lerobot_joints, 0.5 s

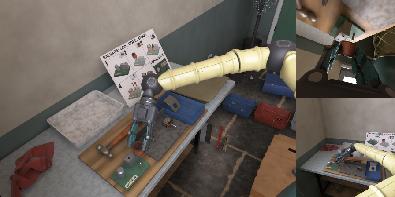R joints 97 24 80 100 146 62 -80, 583 180 115, -57 54 -62, -68 -73 -2, 45. Torso joints 525. Camera 100 297 718, 74 -26 -62, -39 -92 -8
{"j1.pos": 97.1, "j2.pos": 23.5, "j3.pos": 79.5, "j4.pos": 99.8, "j5.pos": 146.5, "j6.pos": 62.0, "j7.pos": -79.9, "grip.pos": 40, "t1.pos": 525.1}

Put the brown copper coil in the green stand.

{"j1.pos": 95.2, "j2.pos": 21.9, "j3.pos": 79.0, "j4.pos": 107.5, "j5.pos": 143.5, "j6.pos": 36.6, "j7.pos": -63.6, "grip.pos": 31, "t1.pos": 524.5}
